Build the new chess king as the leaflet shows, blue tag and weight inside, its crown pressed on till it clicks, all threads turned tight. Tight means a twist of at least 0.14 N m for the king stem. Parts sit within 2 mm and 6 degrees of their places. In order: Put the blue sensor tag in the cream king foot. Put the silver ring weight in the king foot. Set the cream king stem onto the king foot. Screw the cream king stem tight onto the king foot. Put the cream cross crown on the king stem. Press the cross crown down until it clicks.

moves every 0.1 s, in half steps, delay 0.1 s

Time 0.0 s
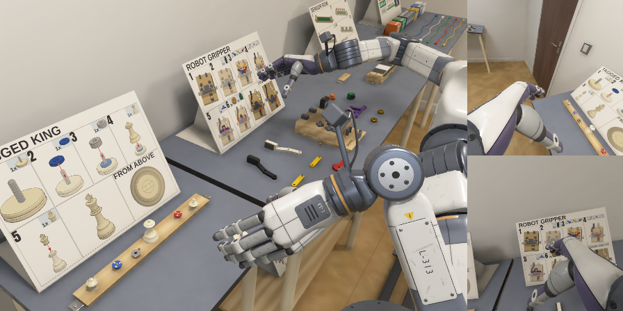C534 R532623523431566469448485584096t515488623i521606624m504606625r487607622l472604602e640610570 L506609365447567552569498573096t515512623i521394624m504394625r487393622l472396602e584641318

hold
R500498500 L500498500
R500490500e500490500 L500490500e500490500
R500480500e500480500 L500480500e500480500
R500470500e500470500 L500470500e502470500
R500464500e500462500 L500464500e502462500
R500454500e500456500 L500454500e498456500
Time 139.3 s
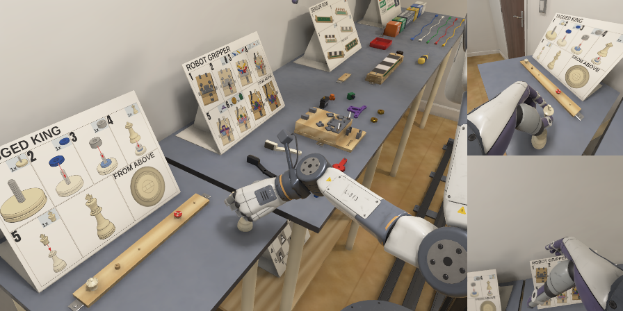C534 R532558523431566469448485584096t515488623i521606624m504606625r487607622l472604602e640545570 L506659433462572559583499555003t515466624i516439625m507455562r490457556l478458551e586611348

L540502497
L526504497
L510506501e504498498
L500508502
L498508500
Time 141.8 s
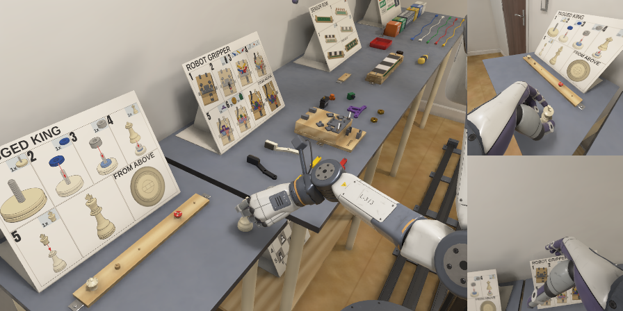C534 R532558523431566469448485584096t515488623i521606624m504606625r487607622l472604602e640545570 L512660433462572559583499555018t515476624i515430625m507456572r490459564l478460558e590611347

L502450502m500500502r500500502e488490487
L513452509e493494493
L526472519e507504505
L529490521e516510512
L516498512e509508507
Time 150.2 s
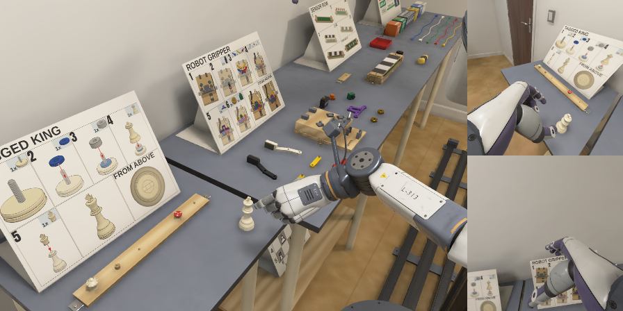C534 R532558523431566469448485584096t515488623i521606624m504606625r487607622l472604602e640545570 L524641416462572559583499555033t515486624i515420626m506456574r490460566l479461560e595593327

L507482489
hold
hold
hold
hold
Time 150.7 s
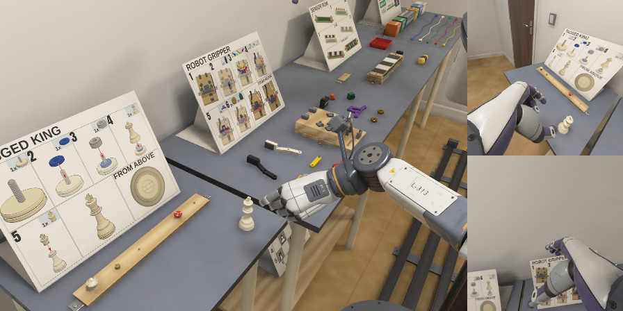C534 R532558523431566469448485584096t515488623i521606624m504606625r487607622l472604602e640545570 L525639415462572559583499555033t515486624i515420626m506456574r490460566l479461560e596591325

hold
hold
hold
hold
hold
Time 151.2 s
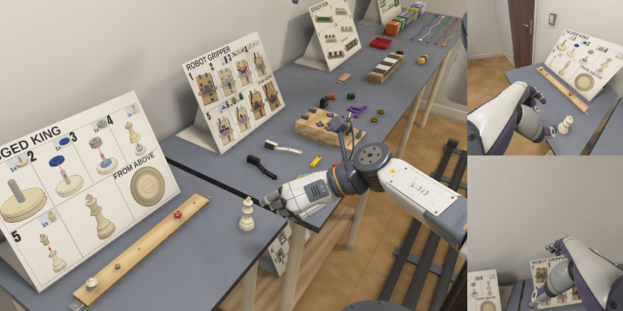C534 R532558523431566469448485584096t515488623i521606624m504606625r487607622l472604602e640545570 L525639415462572559583499555033t515486624i515420626m506456574r490460566l479461560e596591326

done
